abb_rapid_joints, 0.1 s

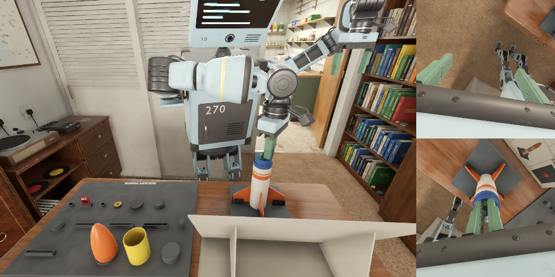R joints 119 7 -99 76 -71 88 29, 483 6 225, -1 -1 -100, 62 -79 0, 9. L joints 3 118 42 106 -52 109 -145, 317 392 420, 0 0 -100, 0 -100 0, 110. Torso joints 500. Base. Camera 910 -275 521, -87 20 -45, 23 97 -2
T_ROB_R: MoveAbsJ [119.4,7.3,-99.5,76.3,-70.8,88.0,29.0], vmax, fine, tool0;
T_ROB_R: g_MoveTo 9.1;
T_ROB_L: MoveAbsJ [3.0,118.4,41.9,105.5,-52.5,108.8,-145.1], vmax, fine, tool0;
T_ROB_L: g_MoveTo 110.0;
Set_torso [499.7];
Set_base [0.0,0.0,0.0];

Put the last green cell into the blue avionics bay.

T_ROB_R: MoveAbsJ [119.2,7.3,-99.6,76.3,-71.0,87.8,29.0], vmax, fine, tool0;
T_ROB_R: g_MoveTo 0.0;
T_ROB_L: MoveAbsJ [2.9,118.4,41.9,105.5,-52.5,108.7,-145.2], vmax, fine, tool0;
